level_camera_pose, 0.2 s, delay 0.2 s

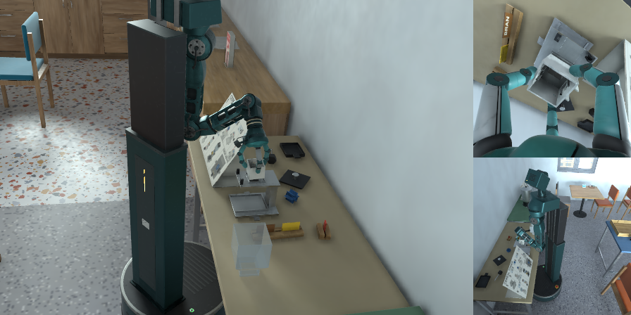R 152 912 1473, 11 99 -10, -18 12 98, 61, tips 0 -36 152, 35 20 152, -35 20 152. Base. Camera 1114, 4 51 86, 100 -8 0
R538728618511599490482512598061t500500500i500500500m500500500 B500500500

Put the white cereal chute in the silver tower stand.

R539731620505598480481521596046t500512497i467492488m533493488
